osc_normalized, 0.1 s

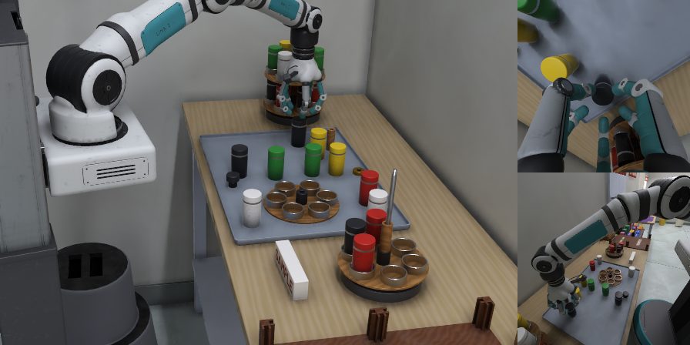R 684 353 113, 0 0 -100, 21 98 0, 52, tips 0 -34 146, 32 -10 147, 20 27 146, -20 28 146, -32 -11 146. Base. Camera -131 -1327 873, 34 82 -46, 93 -37 3

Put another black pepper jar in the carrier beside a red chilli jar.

[0.000, 0.000, 0.000, 0.000, 0.000, 0.000, 0.35, 0.000, 0.000, 0.000, 0.000, 0.000, 0.000, 0.000, 0.000, 0.000, 0.000, 0.000, 0.000, 0.000, 0.000, 0.000, 0.000, 0.000, 0.000]
